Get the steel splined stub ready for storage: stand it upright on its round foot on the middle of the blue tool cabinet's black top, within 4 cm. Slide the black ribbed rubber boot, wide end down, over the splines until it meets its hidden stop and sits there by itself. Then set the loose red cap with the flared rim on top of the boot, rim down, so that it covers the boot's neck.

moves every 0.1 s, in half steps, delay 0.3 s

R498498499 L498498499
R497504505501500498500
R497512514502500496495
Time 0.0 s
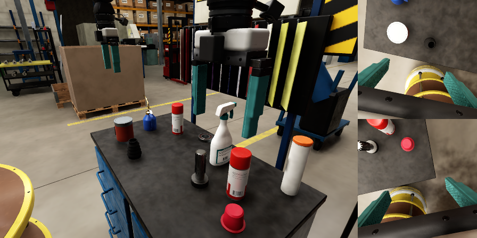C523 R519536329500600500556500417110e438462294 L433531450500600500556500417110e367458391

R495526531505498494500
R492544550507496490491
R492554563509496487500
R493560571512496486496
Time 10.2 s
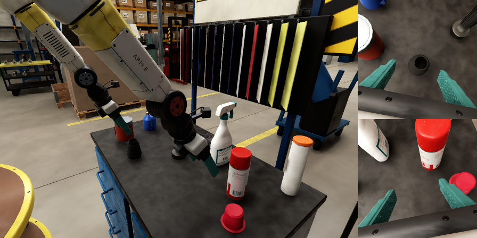C523 R524597371542586528556500417091e445474316 L442597437537589527559500419086e379463390

R535540424500504500500
R527530444
R516520465500502500500
R506506483
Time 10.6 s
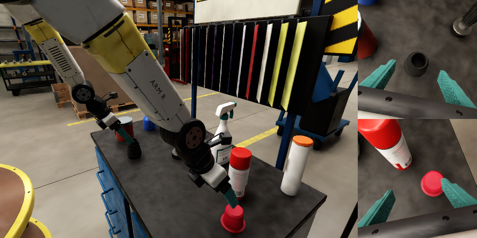C523 R533607353542587527552500415094e455480306 L443603436540587530560500420086e385465388

R500500496 L497500501
hold
hold
hold
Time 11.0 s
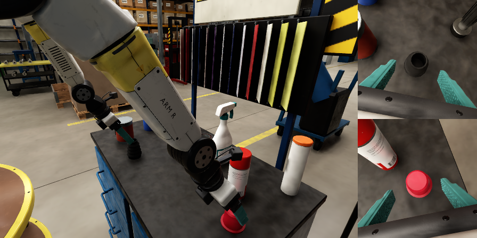C523 R535610348543587526552500414094e458482302 L443603436540587530560500420086e385465389

R498498499
R497498501 L498498499
hold
L496498498
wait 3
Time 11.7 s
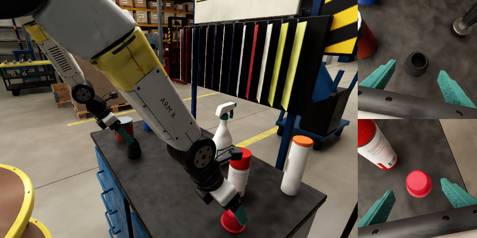C523 R535610348543587526552500414094e457482303 L443603436540587530560500420086e385465389

L503508504500500500497
L508518506
L514534512
L520546517500500500497
L521548515
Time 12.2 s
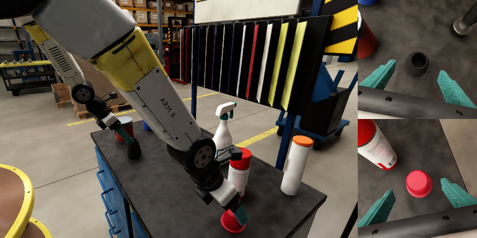C523 R535610348543587526552500414094e457482303 L443604437540587530560500420086e387467390

L518540514501502498497
L512528511
L508518506500500500497
L504510502
